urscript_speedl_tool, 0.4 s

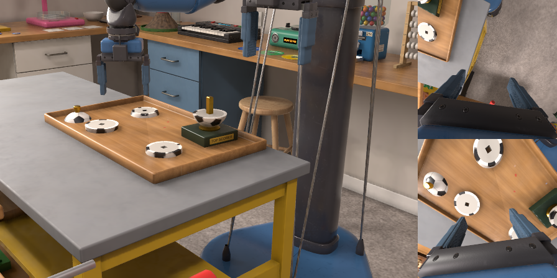R -203 311 1234, 1 100 0, 100 -1 1, 94. L 113 150 854, 0 100 0, 79 0 -61, 94. Base. Camera 426, 0 34 94, 100 -1 0

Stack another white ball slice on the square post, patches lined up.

speedl(in_tool([0.038, -0.132, 0.090, -0.01, -0.01, -0.59]), a=5) # right
rq_move(0) # right
speedl(in_tool([0.000, 0.000, 0.000, 0.00, 0.00, 0.00]), a=5) # left
rq_move(0) # left
set_base([0.000, 0.000, 0.000])
